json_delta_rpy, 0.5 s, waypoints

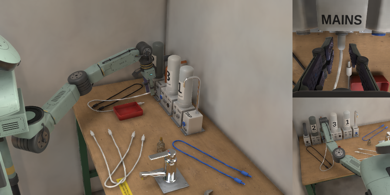R 868 299 64, 17 0 -99, 0 -100 0, 30. Base. Camera 250 -1147 949, 33 80 -51, 93 -38 1

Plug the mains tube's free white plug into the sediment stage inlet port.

{"arm": {"position": {"x": -29.0, "y": -3.7, "z": 31.4}, "rotation": {"roll": -0.1, "pitch": 0.4, "yaw": 1.0}}}
